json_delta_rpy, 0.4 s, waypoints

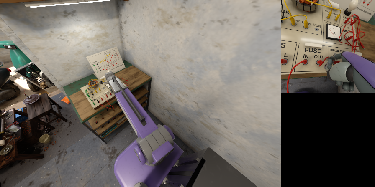R 652 -92 942, -40 29 -87, 71 -51 -49, 0, tips 33 78 94, 27 109 116, 6 29 74, -8 26 68, -19 28 65. Base. Head -42 50. Camera 14 119 1673, 48 -43 -76, -67 -74 0

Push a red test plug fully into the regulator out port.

{"arm": {"position": {"x": 13.1, "y": -0.3, "z": 2.2}, "rotation": {"roll": -0.4, "pitch": -0.3, "yaw": 0.4}, "thumb": {"thumb_x": 0.0, "thumb_y": -0.1, "thumb_z": 0.0}, "index": {"index_x": 2.0, "index_y": 1.0, "index_z": -1.0}, "middle": {"middle_x": 0.2, "middle_y": 0.6, "middle_z": 0.6}, "ring": {"ring_x": -0.4, "ring_y": -0.2, "ring_z": 0.5}, "little": {"little_x": 1.0, "little_y": 0.2, "little_z": 0.2}}}
